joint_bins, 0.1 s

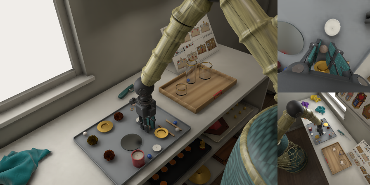R joints 133 3 20 111 -35 -29 42, 673 -76 26, 0 0 -100, 3 -100 0, 26. Torso joints 605. Base. Camera 4 439 876, 64 -46 -61, -63 -77 -8

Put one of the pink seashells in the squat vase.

129 129 128 128 128 127 127 42 128 128 128 128
